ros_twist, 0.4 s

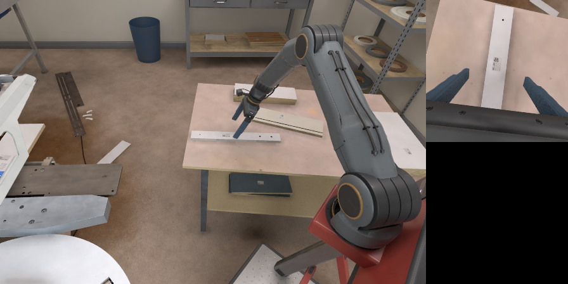R 635 -355 75, 29 24 -93, 64 -77 0, 127. Camera 87 505 939, 45 -56 -69, -76 -65 4

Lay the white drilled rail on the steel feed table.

twist: {linear: {x: -0.008, y: -0.001, z: -0.118}, angular: {x: 0.00, y: 0.00, z: 0.00}}
gripper: {position: 0.082}
